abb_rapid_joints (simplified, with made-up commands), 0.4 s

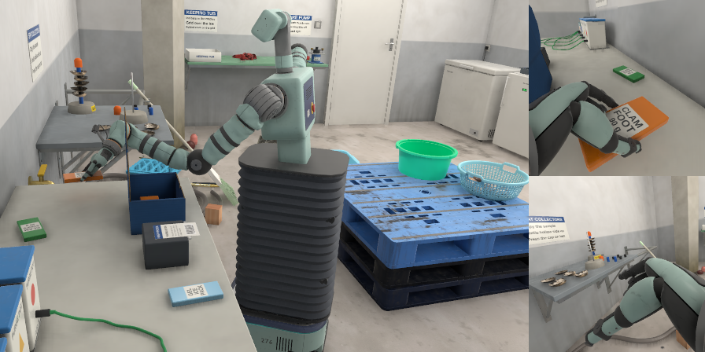R joints -39 115 -40 137 72 100 6, 266 -407 102, 73 52 -45, 66 -70 26, 61, tips 13 -11 103, 13 89 104, 5 37 63. L joints 44 13 14 75 -11 -108 155, 612 457 71, 60 34 -72, 49 -87 -1, 37, tips 13 -6 105, 13 -72 105, 5 -38 52. Torso joints 233. Base. Camera -288 1764 668, 20 -91 -36, -97 -23 6
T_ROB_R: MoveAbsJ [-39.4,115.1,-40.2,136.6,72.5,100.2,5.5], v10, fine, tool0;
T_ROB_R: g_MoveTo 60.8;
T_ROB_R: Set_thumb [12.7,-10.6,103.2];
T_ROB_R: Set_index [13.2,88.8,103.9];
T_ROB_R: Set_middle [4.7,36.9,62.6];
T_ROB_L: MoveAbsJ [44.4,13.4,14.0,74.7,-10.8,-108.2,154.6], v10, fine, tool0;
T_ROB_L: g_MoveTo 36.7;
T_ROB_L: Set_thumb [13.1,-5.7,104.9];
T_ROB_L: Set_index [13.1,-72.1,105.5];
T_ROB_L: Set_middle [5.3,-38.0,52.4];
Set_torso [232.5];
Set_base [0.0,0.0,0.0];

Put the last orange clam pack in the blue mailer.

T_ROB_R: MoveAbsJ [-39.4,115.2,-40.2,136.6,72.4,100.3,5.6], v10, fine, tool0;
T_ROB_R: g_MoveTo 60.9;
T_ROB_R: Set_thumb [12.6,-10.3,103.3];
T_ROB_R: Set_index [13.8,89.0,104.3];
T_ROB_R: Set_middle [4.7,36.9,62.5];
T_ROB_L: MoveAbsJ [36.7,14.4,8.5,89.5,-3.7,-106.3,143.3], v150, fine, tool0;
T_ROB_L: g_MoveTo 21.7;
T_ROB_L: Set_thumb [14.4,-19.7,104.5];
T_ROB_L: Set_index [14.0,-58.5,104.5];
T_ROB_L: Set_middle [5.3,-38.0,52.3];
Set_base [-0.1,0.0,0.0];
